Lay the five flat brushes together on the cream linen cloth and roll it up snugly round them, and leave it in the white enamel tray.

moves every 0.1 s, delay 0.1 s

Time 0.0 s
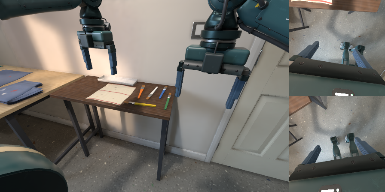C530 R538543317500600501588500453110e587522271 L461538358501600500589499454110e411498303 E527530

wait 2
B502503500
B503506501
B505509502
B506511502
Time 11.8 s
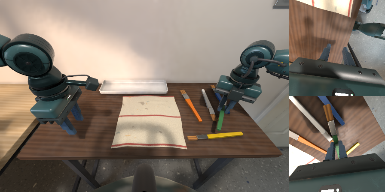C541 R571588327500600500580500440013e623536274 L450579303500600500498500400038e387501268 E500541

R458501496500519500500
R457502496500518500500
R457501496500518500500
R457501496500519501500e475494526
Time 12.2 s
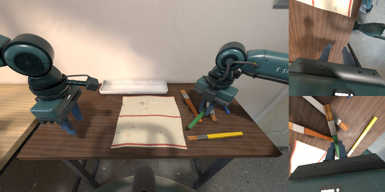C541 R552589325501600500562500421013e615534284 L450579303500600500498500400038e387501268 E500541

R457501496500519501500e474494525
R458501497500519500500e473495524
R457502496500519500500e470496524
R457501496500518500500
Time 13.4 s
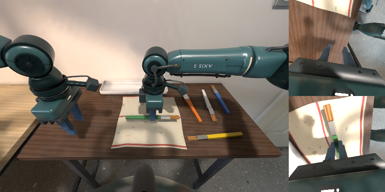C541 R507591322500600499498499400013e580532307 L450579303500600500498500400038e387501269 E500541

hold
hold
R500505501
R500511501
R500514500
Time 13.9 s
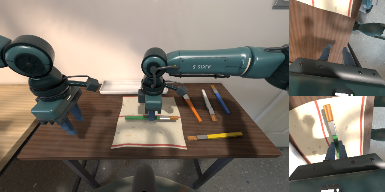C541 R507593322500600500498500400013e580533307 L450579303500600500498500400038e387501269 E500541

R500513500
R500512500
R500510500
R500506500
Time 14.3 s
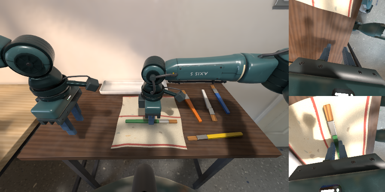C541 R507598322500600500498500400013e580535307 L450579303500600500498500400038e387501269 E500541

R500504500501500500514
R500502500500500500510
R501502500
hold
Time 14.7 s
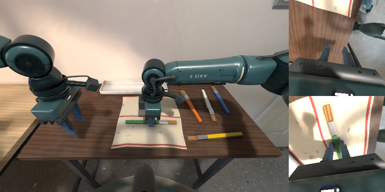C541 R507599322500600500498500400027e580536307 L450579303500600500498500400038e387501269 E500541

R500500500
hold
hold
R500496500e500492499
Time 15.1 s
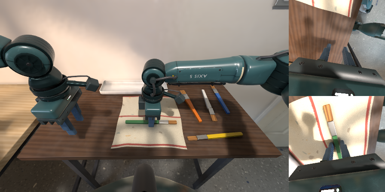C541 R507599322500600500498500400023e580536307 L450579303500600500498500400038e387501269 E500541

R500489500e500490499
R501478500
R503471502500498500515
R513475505500492500500
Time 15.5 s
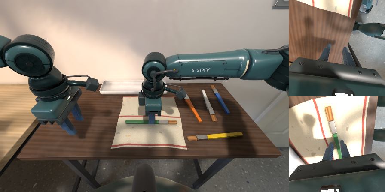C541 R507591322500600500499500400028e581531307 L450579303500600500498500400038e387501269 E500541

R523483509500486500500
R529491511500482500500
R529495512500481500500
R530497511500480500500
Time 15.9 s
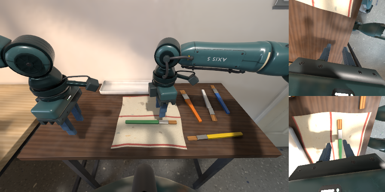C541 R518586326500600500523500403038e590530303 L450579303500600500498500400038e387501269 E500541

R529498511500481500500
R530498511500481500500
R530498512500481500500
R530497512500481500500
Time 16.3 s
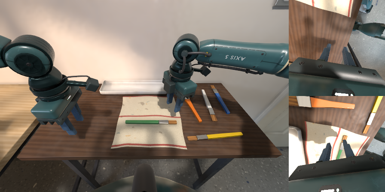C541 R531585331500600500549500413038e598532298 L450579303500600500498500400038e387501269 E500541

R530497512500480500500
R529497511500480500500
R529498511500481500500
R530498512500481500500
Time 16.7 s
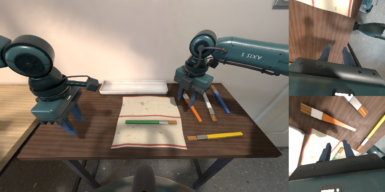C541 R543583336499600500571500430038e605533294 L450579303500600500498500400038e387501269 E500541

R530498512500481500500
R530497511501481499500e511498490
R530497511501480499500
R529497512500480500500
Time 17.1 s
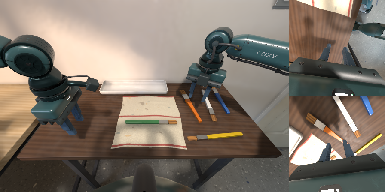C541 R556582340500600500588500453038e611533289 L450579303500600500498500400038e387501269 E500541

R529498512500481500500
R530498512500481500500
R528497511500481500500
R523498509500485500500
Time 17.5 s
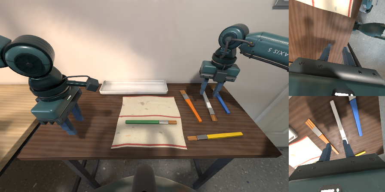C541 R568581345500600500598500479038e614534286 L450579303500600500498500400038e387501269 E500541

R516499506500489500500
R509499503
hold
hold
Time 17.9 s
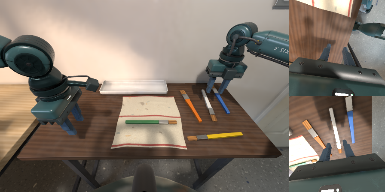C541 R573581347500600500599500488038e615534285 L450579303500600500498500400038e387501269 E500541

hold
R500506501
R500514501
R501526502500501500500
R502534502
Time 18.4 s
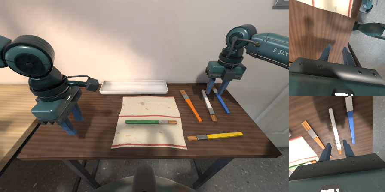C541 R573585347500600500599500488038e615536285 L450579303500600500498500400038e387501269 E500541

R502532501
R500525500
R500517500
R500512500
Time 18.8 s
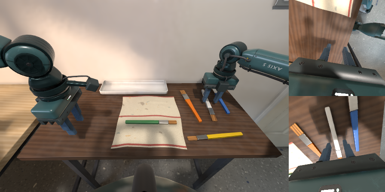C541 R574597348500600500599500487038e615541285 L450579303500600500498500400038e387501269 E500541

R500506500
hold
hold
R500500500500500500462
hold
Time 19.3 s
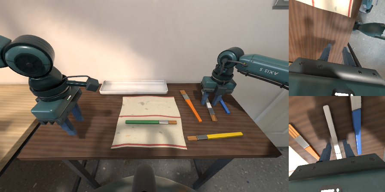C541 R574599348500600500599500487038e615541285 L450579303500600500498500400038e387501269 E500541

hold
hold
hold
hold
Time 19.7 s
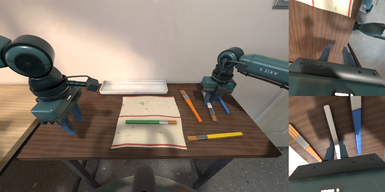C541 R574599348500600500599500487015e615541285 L450579303500600500498500400038e387501269 E500541

R500496500500502500500
R500490500500504500500e499492501
R498481500500508500500 Le499502500
R494474498500512500500
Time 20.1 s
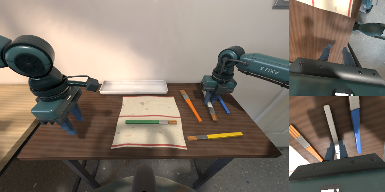C541 R574597348500600500599500483015e615539285 L450580303500600500498500400038e387501269 E500541

R486476496500516500500
R477485494500518500500
R471495492499519499500
R469499491500519500500
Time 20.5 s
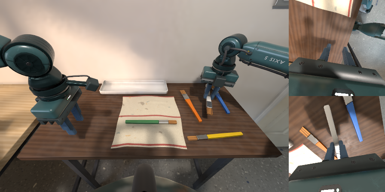C541 R567588346500600500592500461015e612536288 L450579303500600500498500400038e386501269 E500541

R467501491500519500500
R467502491500518500500
R467502491500518500500e487495511
R468501491500519500500
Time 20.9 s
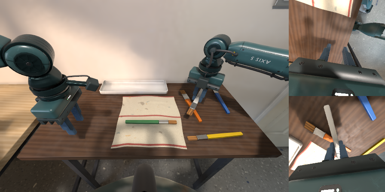C541 R553589342500600500578500437015e607535292 L450579303500600500498500400038e387501269 E500541

R468500491500519500500
R467502490500519501500
R467502490500519501500
R468501491500519500500
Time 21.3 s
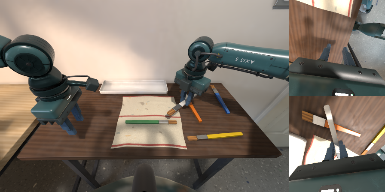C541 R539589338500600500558500418015e601535297 L450579303500600500498500400038e386501269 E500541

R468501491500519500500
R467501491500518500500
R467501491500518500500
R467501491500519500500
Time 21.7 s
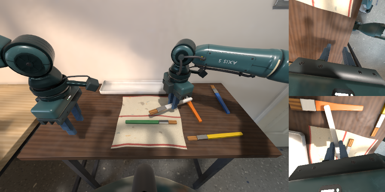C541 R525590335500600500534500406015e591534303 L450579303500600500498500400038e386501269 E500541

R468501491500519500500
R468501491500519500500
R472501492500516500500e479495507
R479501494500512501500
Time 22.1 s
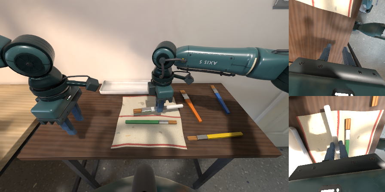C541 R512590331500600500507500400015e581533307 L450579303500600500498500400038e386501269 E500541

R488501497500508501500
R495500499
hold
hold
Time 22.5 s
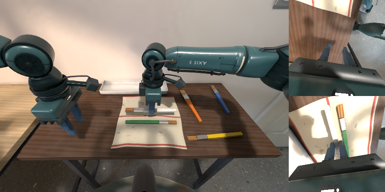C541 R507590330499600500497500400015e579533307 L450579303500600500498500400038e386501269 E500541

hold
R500506500
R501511500
R501514500500500499500
R501513501
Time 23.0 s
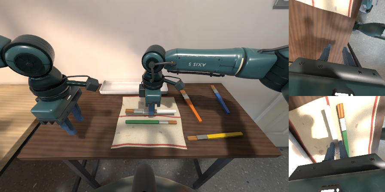C541 R507593330499600500498500400015e579535308 L450579303500600500498500400038e386501269 E500541

R500512501
R500510500
R500506500
R500504500500500500515
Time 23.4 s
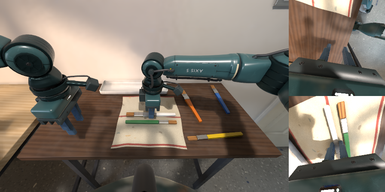C541 R507598330500600500498500400015e578537308 L450579303500600500498500400038e386501269 E500541

R500502500500500500506
hold
hold
R500499500
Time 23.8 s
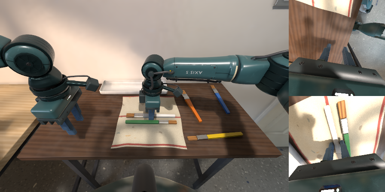C541 R507599330500600500498500400021e578537308 L450579303500600500498500400038e386501269 E500541

R500495500
R501490500
R501480500
R504472499500500500517
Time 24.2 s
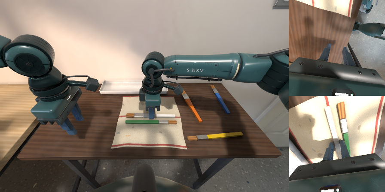C541 R507594330500600500497500400021e579535308 L450579303500600500498500400038e386501269 E500541

R519473492500499500500
R536480485500497500500
R548488480500497500500
R550492479500497500500
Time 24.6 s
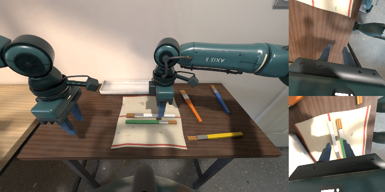C541 R520585324500600501500501400038e592531302 L449579303500600500498500400038e386501269 E500541

R551494479499497500500
R551495479499497500500
R551495478499497500500e545500461
R551495478500497499500
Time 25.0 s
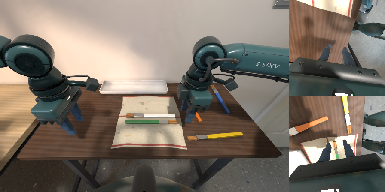C541 R541583315499600500505500400038e612531288 L449579303500600500498500400038e386501269 E500541

R550495479500497499500
R547495481499497500500
R536497485499498500500
R523498490
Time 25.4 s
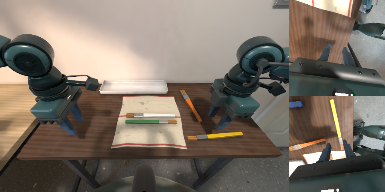C541 R560581307499600500509500400038e625534270 L449579303500600500498500400038e386501269 E500541

R511499496
hold
hold
R500500500
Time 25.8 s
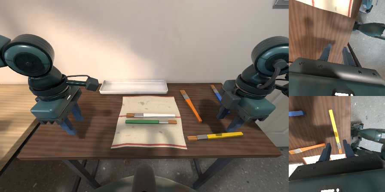C541 R563580306500600500509500400038e627534267 L450579303500600500498500400038e386501269 E500541

R500501500
R501507500
R501514500
R501526500
R501534501500501500500
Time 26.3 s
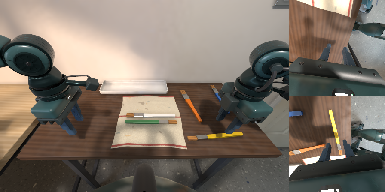C541 R563584306500600500509500400038e627536267 L450579303500600500498500400038e386501269 E500541

R501532500
R501524500e502504498
R500517500
R500512500
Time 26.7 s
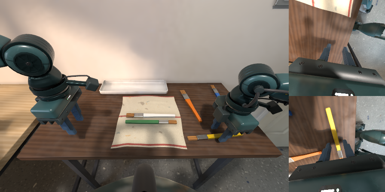C541 R564597307500600500508500400038e627539267 L450579303500600500498500400038e386501269 E500541

hold
R500502500
hold
R500500500500500500462
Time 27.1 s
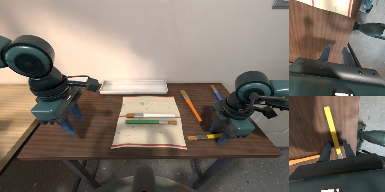C541 R564599307500600500508500400038e627540267 L450579303500600500498500400038e386501269 E500541

hold
hold
hold
hold
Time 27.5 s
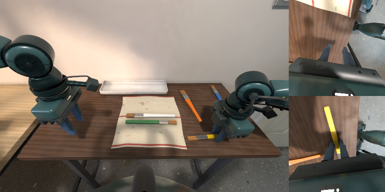C541 R564599307500600500508500400013e627540267 L450579303500600500498500400038e386501269 E500541

hold
R500495500500501500500
R500488500500503500500
R493479502500506500500
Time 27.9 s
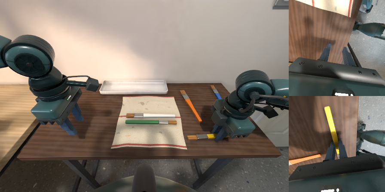C541 R564597307500600500506500400013e627539267 L450579303500600500498500400038e386501269 E500541

R481472506500508500500
R466475510500506500500
R454487512500503500500
R447497514e461491548
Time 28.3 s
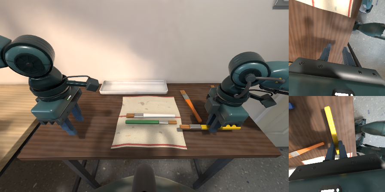C541 R551588310500600500498500400013e619535279 L450579303500600500498500400038e387501269 E500541

R445500515500500500500e456491546
R445500515e454493541
R445500515e452495536
R446501515
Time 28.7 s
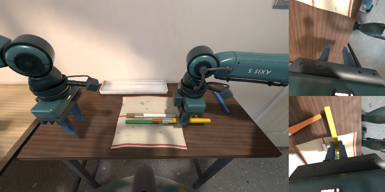C541 R528588317501600500498500400013e600532297 L450579303500600500498500400038e387501269 E500541

R446500515
R454500512
R467500509
R481500506
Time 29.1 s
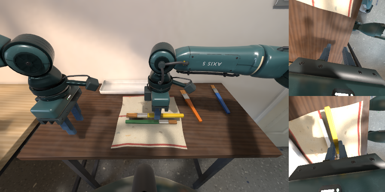C541 R509588322500600500498500400013e582531306 L450579303500600500498500400038e387501269 E500541

hold
hold
hold
hold
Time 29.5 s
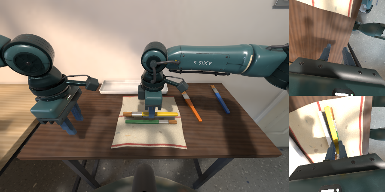C541 R507588322500600500498500400013e580532307 L450579303500600500498500400038e386501269 E500541

R501505500
R502511500
R503514500
R502514500
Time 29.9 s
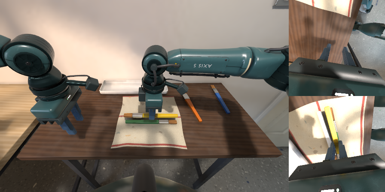C541 R507591322500600500498500400013e581533307 L450579303500600500498500400038e386501269 E500541

R501512500
R500509500
R500506500
R500504500500500500514
